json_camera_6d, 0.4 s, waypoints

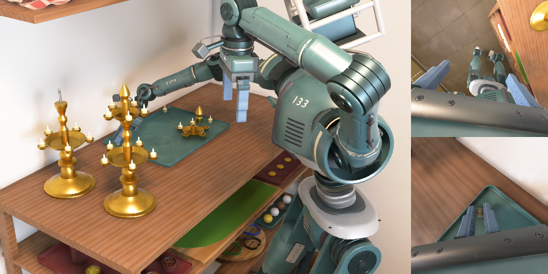R -329 5 1965, -56 81 19, -33 -43 84, 17. L 63 -70 1153, -2 89 45, -20 -44 87, 110. Base. Camera 921, 2 -89 -45
{"right": {"position": [-0.329, 0.005, 1.965], "rotation": [-0.763, -0.407, -0.502, -0.326, -0.427, 0.843], "gripper": 0.017}, "left": {"position": [0.063, -0.070, 1.153], "rotation": [-0.979, 0.074, -0.190, -0.202, -0.443, 0.873], "gripper": 0.110}, "base": [0.000, 0.000, 0.000]}

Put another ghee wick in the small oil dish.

{"right": {"position": [-0.306, -0.030, 1.954], "rotation": [-0.786, -0.426, -0.448, -0.255, -0.438, 0.862], "gripper": 0.015}, "left": {"position": [0.063, -0.070, 1.153], "rotation": [-0.979, 0.074, -0.190, -0.202, -0.443, 0.873], "gripper": 0.110}, "base": [0.000, 0.000, 0.000]}
